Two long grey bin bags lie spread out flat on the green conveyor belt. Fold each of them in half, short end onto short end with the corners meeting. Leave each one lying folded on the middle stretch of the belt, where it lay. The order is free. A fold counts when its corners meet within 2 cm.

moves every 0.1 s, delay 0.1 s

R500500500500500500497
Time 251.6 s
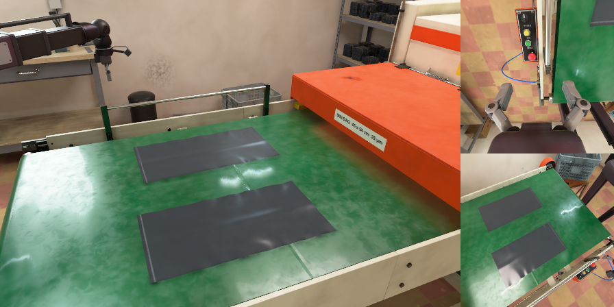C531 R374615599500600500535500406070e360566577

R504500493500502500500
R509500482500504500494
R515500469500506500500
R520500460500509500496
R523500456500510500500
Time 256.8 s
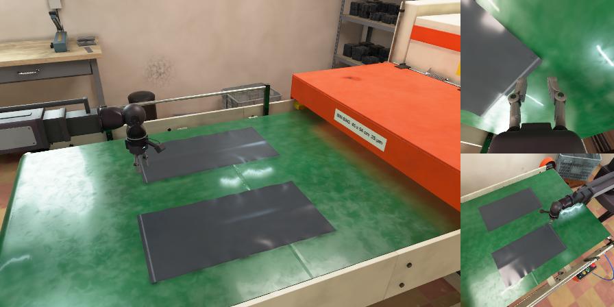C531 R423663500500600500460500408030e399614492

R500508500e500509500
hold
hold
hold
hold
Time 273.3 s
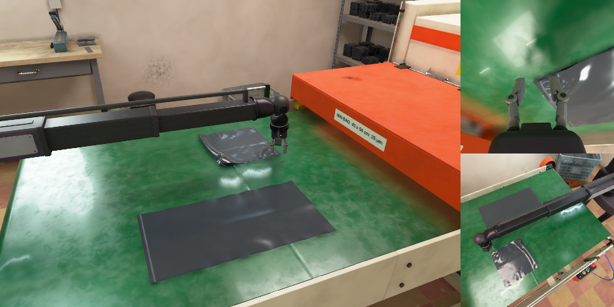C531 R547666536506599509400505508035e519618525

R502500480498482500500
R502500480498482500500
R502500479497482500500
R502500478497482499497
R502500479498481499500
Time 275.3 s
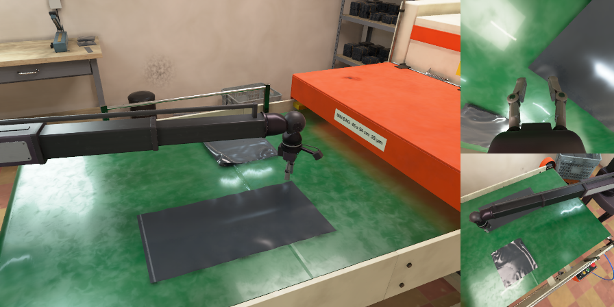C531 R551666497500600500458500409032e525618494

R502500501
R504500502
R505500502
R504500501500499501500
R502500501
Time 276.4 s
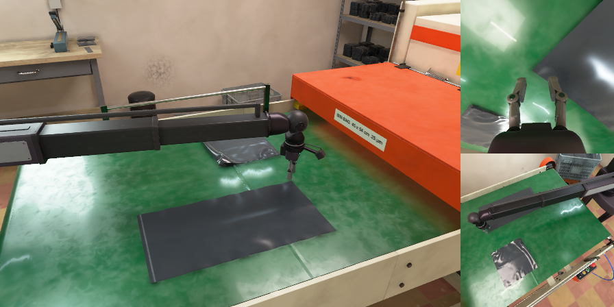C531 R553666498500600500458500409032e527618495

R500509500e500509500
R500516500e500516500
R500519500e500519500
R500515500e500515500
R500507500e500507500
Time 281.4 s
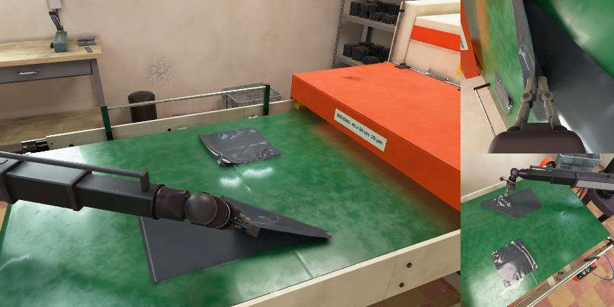C531 R507658424556567550463573443002e458625407

R458502495504517505500
R457502498504517505500
R454502501503516504500
R452502505502515503500
R451502509502515503500
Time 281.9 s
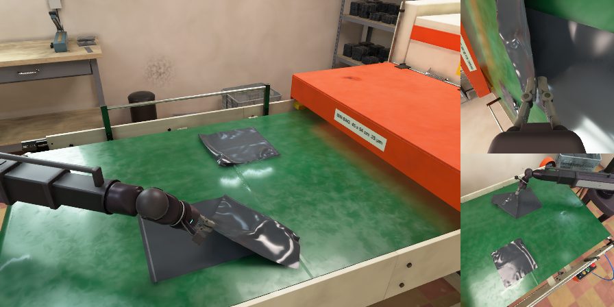C531 R480659423564569534442573463002e424625413

R452503512502515504500
R454503515503516504500
R460504516503516504500
R466504517504516505500
R471505517505517505500
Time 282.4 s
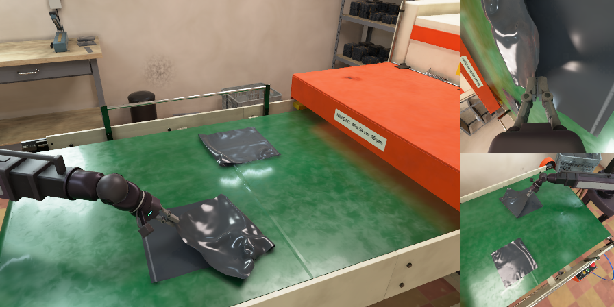C531 R459660430567572520430570484002e403625425

R474505517504517506500
R476506518503517506500
R478506519503517506500
R480506520501517506500
R482506519500517506500
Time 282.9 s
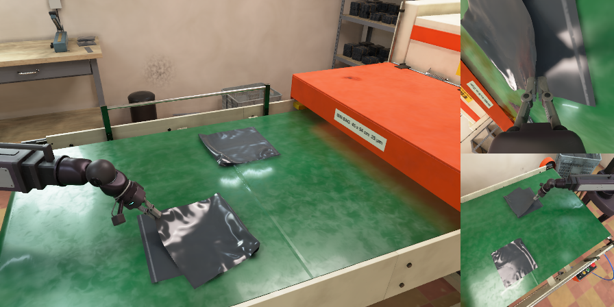C531 R445663440563578504423562512002e390625439

R486505516500514505500
R491504511500510504500
R495502506
R499501502
hold
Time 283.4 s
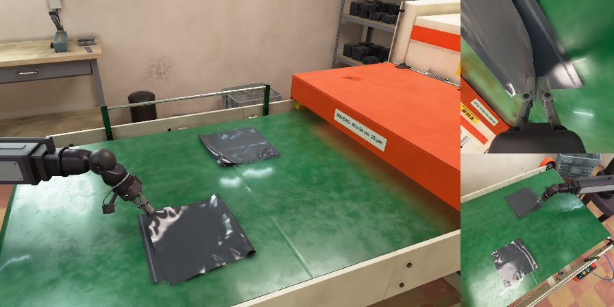C531 R440665446557582492422557526002e386625450

hold
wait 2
R493500500499503501500
R486501502499505501500
R485501506499507501500
R487501509498508502500
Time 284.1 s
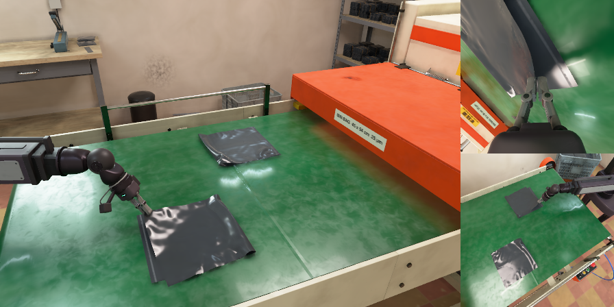C531 R437665446556582489422556528002e384625452

R492501511498508502500
R495500511498507501514
R498500507499504501512
hold
R500500500
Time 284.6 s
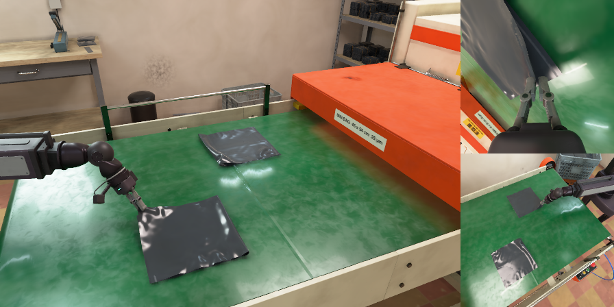C531 R433666451552583480425556536008e381625459

R499500500500500500509
hold
hold
hold
hold
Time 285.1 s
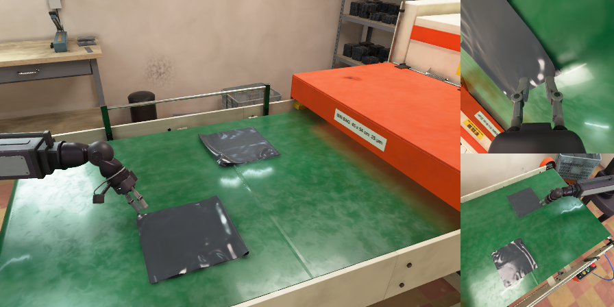C531 R432666451552583480425556536023e381625459

R498500501
R497500501
R498500501
hold
hold
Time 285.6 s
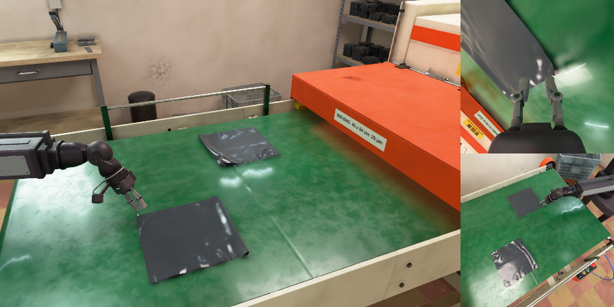C531 R432666452552583480425556536023e381625460

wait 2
R504500498500500500489
R508500496501500500484
R510503495502500503500
R509506496504500506500
R506509498506499510500
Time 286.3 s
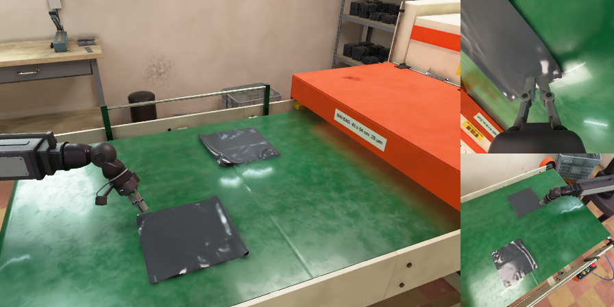C531 R435667450550585482423553537004e384625458

R503511499507499513500
R501511499508499514500
R501510499509499514500
R501508499509499514500
R502506499509499515500
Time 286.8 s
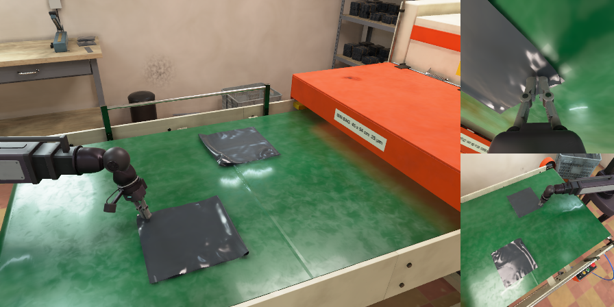C531 R436672449528596496413527541004e395625452

R502505499509499515500
R502503499508499514500
R501501500506499510500
R502501499503500506509
R501501500501500503500
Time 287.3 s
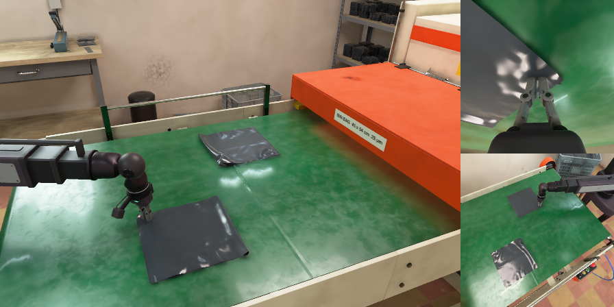C531 R437674449506599510409501542004e408625446

R499501501501500501516
R497501501
R496500502500500501512
R494500503
R494500503500500500507
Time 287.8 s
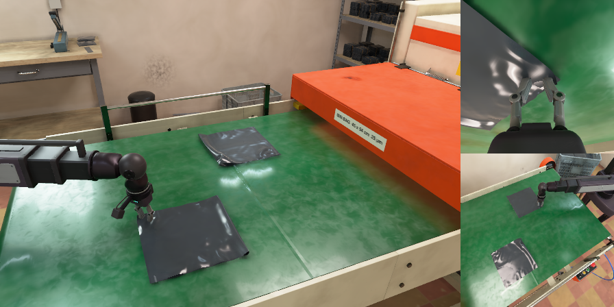C531 R435674450503599511409498542028e409625446

R494500502
R496500502
R498500501
hold
hold
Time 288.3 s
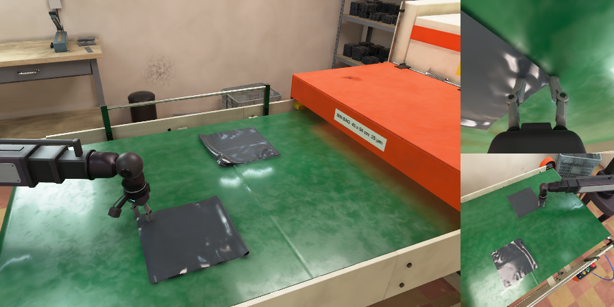C531 R433674450503599511409498542035e406625447

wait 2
R500498500
R500492500e500492500
R500484500e500484500
R500477500e500479499
R500472500e500477499
R500471500e500478499
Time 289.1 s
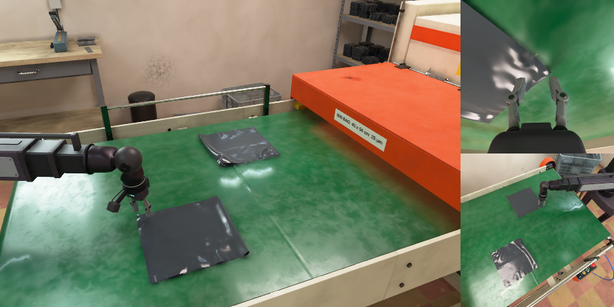C531 R433666450503599511409498542035e406617446

R500471500e500478499
R500471500e500478500
R500472500e500478500
R500476500e501478501
R500484500e501484501
